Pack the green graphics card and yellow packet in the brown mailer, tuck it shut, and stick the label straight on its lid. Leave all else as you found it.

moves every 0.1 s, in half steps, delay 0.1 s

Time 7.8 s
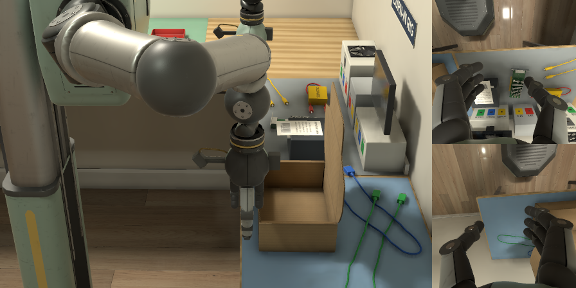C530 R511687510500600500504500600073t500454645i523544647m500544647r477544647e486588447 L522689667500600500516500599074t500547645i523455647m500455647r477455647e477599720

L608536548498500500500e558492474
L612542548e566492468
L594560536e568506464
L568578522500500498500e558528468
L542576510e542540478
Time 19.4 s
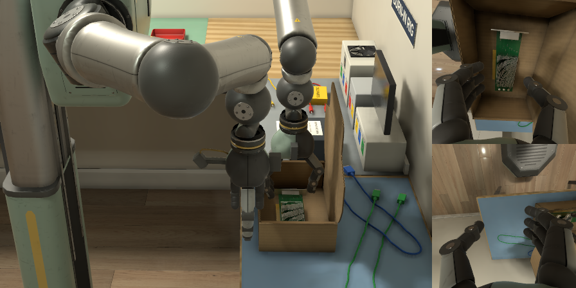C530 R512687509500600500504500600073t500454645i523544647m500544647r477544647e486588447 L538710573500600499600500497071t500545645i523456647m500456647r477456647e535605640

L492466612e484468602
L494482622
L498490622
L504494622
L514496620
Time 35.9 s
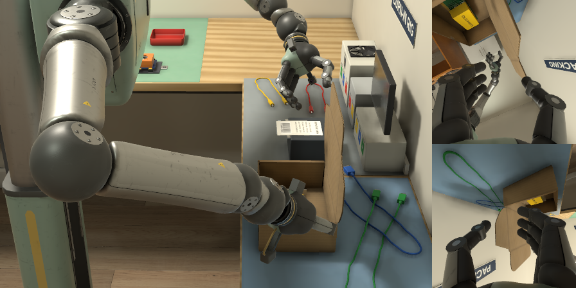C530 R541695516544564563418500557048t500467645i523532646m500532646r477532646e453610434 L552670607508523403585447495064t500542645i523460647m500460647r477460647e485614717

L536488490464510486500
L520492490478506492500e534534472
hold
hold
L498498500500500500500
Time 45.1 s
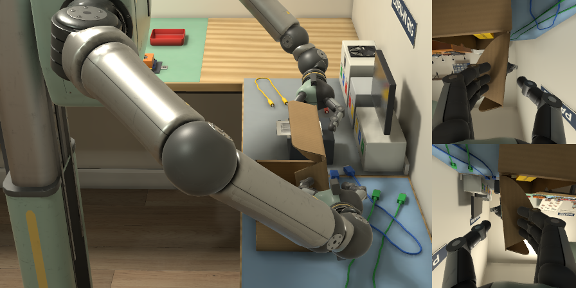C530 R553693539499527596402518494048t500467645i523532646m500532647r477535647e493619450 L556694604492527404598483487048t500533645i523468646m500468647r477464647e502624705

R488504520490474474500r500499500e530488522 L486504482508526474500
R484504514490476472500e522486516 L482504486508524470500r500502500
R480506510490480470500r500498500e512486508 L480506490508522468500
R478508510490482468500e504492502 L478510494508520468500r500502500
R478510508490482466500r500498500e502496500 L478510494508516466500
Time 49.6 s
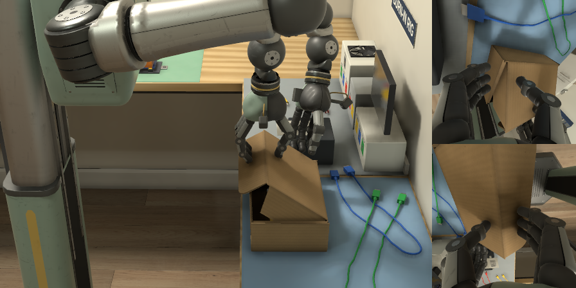C530 R523693577499600499400499502048t500466645i523532646m500532647r477532646e528588512 L554708604485588454523458412046t500532645i523468646m500468647r477468646e522602685

R496508498500500490500 L514556488
R494518500500500478500 L484536492
R496520500500500474500 L478516498502500498500
R502520500500500474500 L490504500
R512520498500500480500
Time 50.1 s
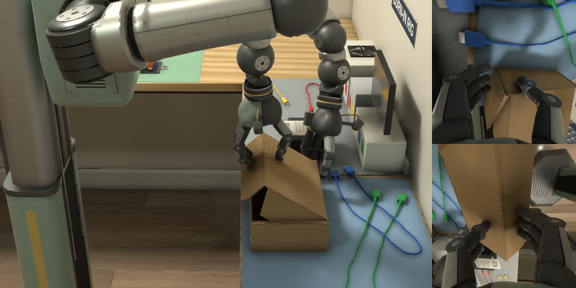C530 R524696577511599500401511502048t500466645i523532646m500532647r477532646e529589515 L558720602485592463520466408048t500533645i523468646m500468647r477468646e527608674

R520520498500500486500
R522520498500500490500i500500501 Lt500501500
R518522498r500500501
R504522498500502488500i500499501
R490524498500502478500i500498500
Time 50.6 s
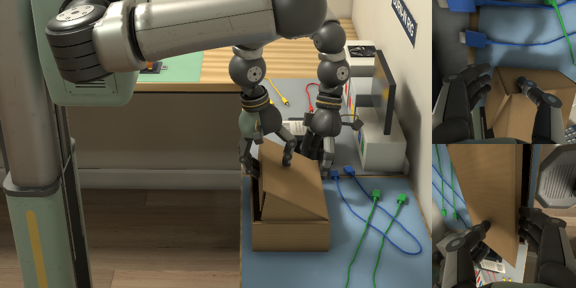C530 R528702577523597499403523501050t500466645i523534647m500533647r477534646e530592519 L558721602485592463520466408048t500534645i523468646m500468647r477468646e527608674

R482526498500500474500i500497500r500498500
R480524500500500476500m500498499r500497500
R484516500500500482500i500497499
Ri500497499m500498499
Rt500502499m500499500r500498499
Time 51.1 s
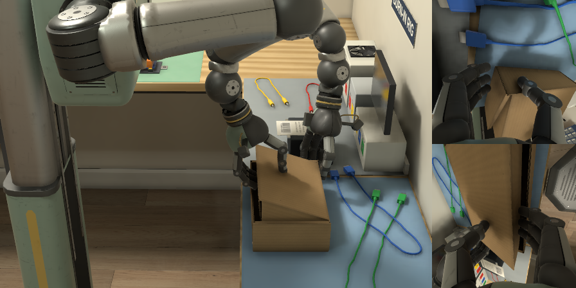C530 R526707577541591499409541502052t500464645i523533647m500533646r477533647e530597532 L558721602485592463520466408049t500534645i523468646m500468647r477468646e527608674

Rt500507499i500496500m500498500r500496499
R498500498t500506499i500497500r500497499
R498500498500500506500t500502500i500499500m500499500r500499500
R498500498500498514500t500499500i500501500m500501500r500501500
R498500498500500522500
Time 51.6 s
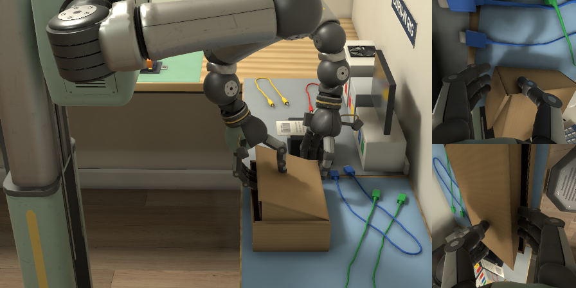C530 R525707577541591499409541502051t500463645i523532647m500532646r477532647e530597531 L558721602485592463520466408049t500534645i523468646m500468647r477468646e527608674

R498500498500500526500t500499500i500501500m500501500r500501500 L498496498500500500500
R496502498500500530500i500501500m500501500r500501501e502496446 L508476504498494502500
R496504498502500534500t500498501i500502500m500502500r500503501 L518452512494488504500
R496504498502500534500t500494501i500507500m500506500r500507500 L520440520490472512500
R494506498502500530500t500492500m500507500r500507499 L512446524486456522500
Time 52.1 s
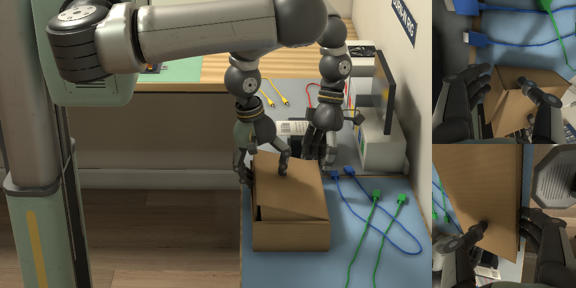C530 R524707577518598499402518502057t500461645i523535647m500535646r477535648e530596520 L560716603486591461525465410049t500534645i523468646m500468647r477468646e526606677

R494510498500500528500t500492499 L500464520482448530500
R496510498500500530500 L488478516482444532500
R502512498500500532500t500495500 L482484514482442534500
R506512498502500532500t500497500 L482486512482442534500e454526554
R504508498502500522500 L482486512482440532500e450528556
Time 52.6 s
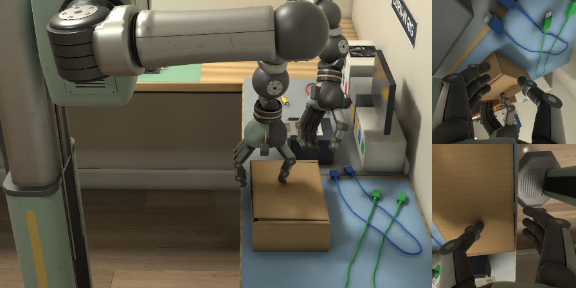C530 R523710577491600500400491502070t500454644i523541647m500541646r477542647e530600514 L560707608487580441572466439049t500534645i523468646m500468647r477468646e516611693

L482484512482442532500
R496500498t500497501 L482486512482442532500
R498490498 L482486512482442534500
R502478496 L480486516480442534500
R508470494500500500500t500502500 L476484520478444536500
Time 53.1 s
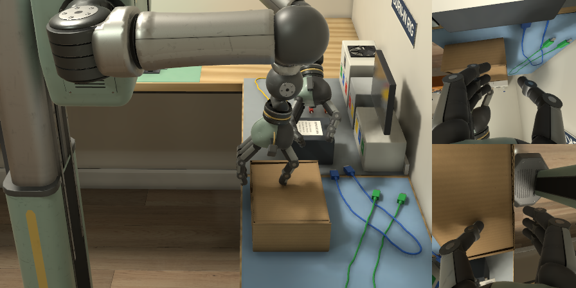C530 R524709577483599500402483502071t500453645i523541647m500541646r477542647e530601513 L556703611502566425599488491049t500534645i523468646m500468647r477468646e500618708

R516472494500498496500t500504500 L470484530474448536500
R524476494500498492500 L466486540468452538500
R532482494500500490500 L464488546466454540500
R534486492500500488500 L464486546464456538500
R536488492500500488500e498480500 L462488546464454538500
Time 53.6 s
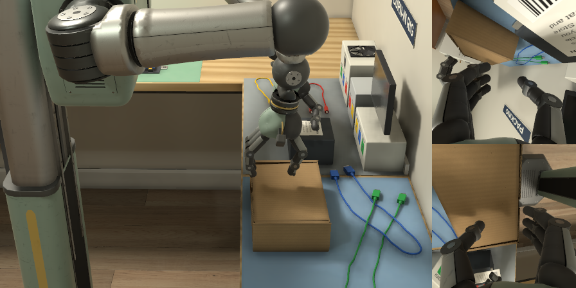C530 R529703576487599500401487501069t500455645i523541647m500541646r477542647e530596511 L548699620520549415590526536049t500534645i523468646m500468647r477468646e480620719

R534488492500500488500 L462486546464454540500
R532486492500500488500 L462486546464456538500
R534488490500500488500 L462488546464456538500
R536488492500502488500 L464490544464454540500
R534488492500502488500 L466492542464454538500
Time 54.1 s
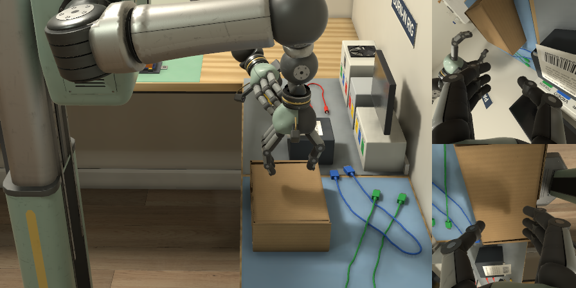C530 R539699574498600500400498501068t500456645i523541647m500541646r477542647e529592510 L539696634541532415552568551049t500534645i523468646m500468647r477468646e461616724

R534486492500500488500 L468502536464456538500
R534486492500500488500 L472512532464454538500
R534488492500500488500 L474520528464454538500
R534488492500500488500 L474524528464454540500
R530488492500500490500 L476524526466456538500
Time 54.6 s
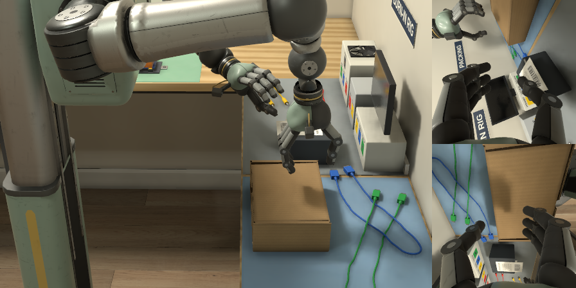C530 R549696573509600500400509502068t500456645i523541647m500541646r477542647e528589510 L532697644565525428502594535049t500534645i523468646m500468647r477468646e454614725

R528488494500500490500 L476522524468458534500
R522490494500500492500 L480516518474466528500
R518492496500500494500 L484512514480474522500
R510496496500500496500 L492506508488486512500
L496502502496494504500
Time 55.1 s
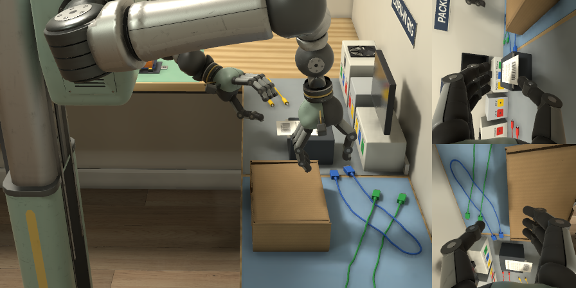C530 R557694571516599500401516502068t500456645i523541647m500541646r477542647e528588509 L527703651579530446467594503049t500534645i523468646m500468647r477468646e454617725

L498500498
hold
hold
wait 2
L498496496
hold
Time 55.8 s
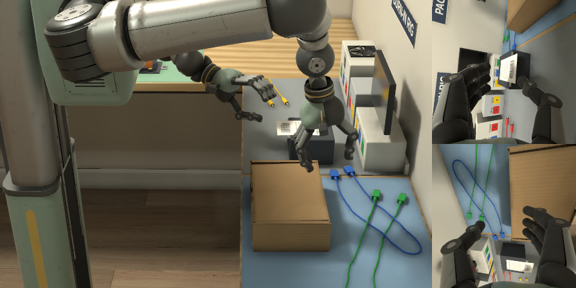C530 R558694571517599500401517501068t500456645i523541647m500541646r477542647e528588509 L527703651580530448465594501049t500534645i523468646m500468647r477468646e454617725

L498498496
hold
hold
L504518494500502486500t500497500i500503500m500503500r500503500
L510538490500502470500t500493500i500506500m500507500r500506500e556586478
Re500496506 L518546482498502464500t500490500i500509500m500510500r500510500e562612464
